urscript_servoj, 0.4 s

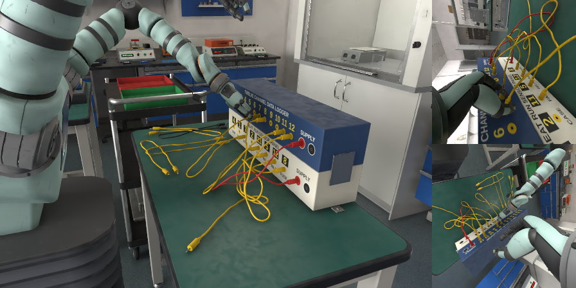R joints 169 50 -127 76 -56 89 91, 503 -98 452, 45 -38 -80, 0 90 -43, 9, tips 13 24 104, 13 54 105, 5 37 63. L joints 133 58 -130 103 44 0 26, 618 95 157, 65 -1 -76, -5 100 -5, 11, tips 13 -23 104, 12 -56 106, 6 -37 58. Torso joints 177. Base. Camera 218 -733 458, 31 87 -39, 94 -34 -1
servoj([2.9469, 0.8657, -2.2152, 1.3187, -0.9835, 1.5449, 1.5830]) # right
rq_move(228) # right
set_thumb([0.013, 0.024, 0.104]) # right
set_index([0.013, 0.054, 0.105]) # right
set_middle([0.005, 0.037, 0.063]) # right
servoj([2.3251, 1.0067, -2.2755, 1.7911, 0.7748, 0.0017, 0.4467]) # left
rq_move(220) # left
set_thumb([0.013, -0.023, 0.104]) # left
set_index([0.012, -0.056, 0.106]) # left
set_middle([0.006, -0.037, 0.058]) # left
set_torso([0.177])
set_base([0.000, 0.000, 0.0000])

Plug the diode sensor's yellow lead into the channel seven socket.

servoj([2.9471, 0.8654, -2.2154, 1.3191, -0.9840, 1.5438, 1.5837]) # right
rq_move(227) # right
set_index([0.012, 0.055, 0.105]) # right
servoj([2.2863, 1.0379, -2.1969, 1.8377, 0.8059, -0.1439, 0.4854]) # left
rq_move(219) # left
set_middle([0.005, -0.037, 0.061]) # left
set_base([0.000, 0.000, 0.0001])
